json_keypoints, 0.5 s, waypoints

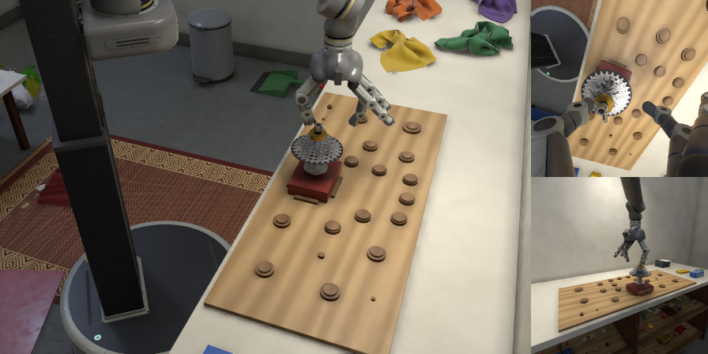R 469 -258 200, 0 0 -100, 95 -31 0, 79, tips 0 -53 176, 30 125 157, 0 49 178, -30 125 157. Base. Camera 23 -1267 924, 21 74 -64, 96 -28 -1
{"arm": {"points": [469.5, -257.9, 319.6, 422.3, -243.0, 199.6, 516.4, -273.6, 199.5], "thumb": [0.0, -53.5, 176.1], "index": [30.3, 124.6, 156.9], "middle": [0.0, 48.8, 178.3], "ring": [-30.3, 124.6, 157.2]}, "base": [0.0, 0.0, 0.000]}

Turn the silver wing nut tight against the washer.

{"arm": {"points": [464.0, -263.9, 319.3, 417.9, -249.2, 199.4, 509.7, -279.2, 199.3], "thumb": [0.0, -51.7, 176.0], "index": [30.3, 124.5, 157.0], "middle": [0.0, 47.8, 178.1], "ring": [-30.3, 125.1, 157.2]}}
